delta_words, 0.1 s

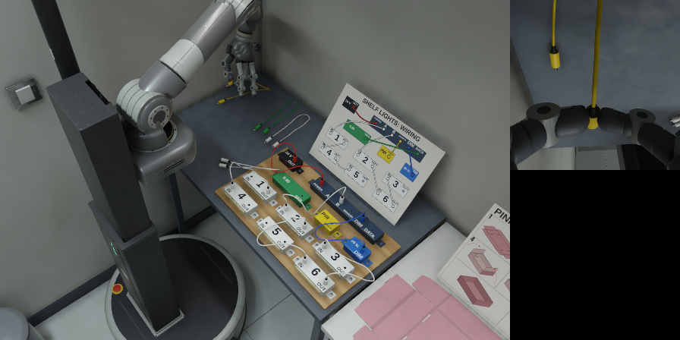R -90 1237 1493, -25 92 -30, 61 -9 -78, 6, tips 0 -17 158, 30 99 175, 0 12 161, -30 95 176. Base. Camera 2187, 0 76 64, 100 0 0

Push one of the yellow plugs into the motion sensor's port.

R right 3 up 46 near 4 tipaway 5 ccw 1 tipright 5 close 6t500508496i500497501m500487493r500501500 B500500500
